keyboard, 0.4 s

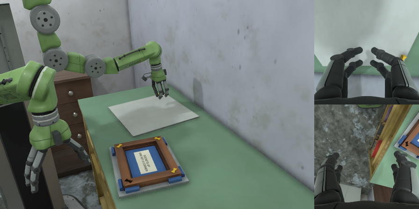R -284 448 584, 0 100 0, 73 0 69, 126, tips 18 -74 147, 18 74 147, -18 74 147, -18 -74 147. L -7 574 1370, 12 99 5, -41 0 91, 19, tips 18 18 147, 18 -17 147, -18 -17 147, -18 17 146. Base. Camera 653, -2 42 91, 100 5 0

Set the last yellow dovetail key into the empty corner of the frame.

L> d1 f4 w92 e7 l1
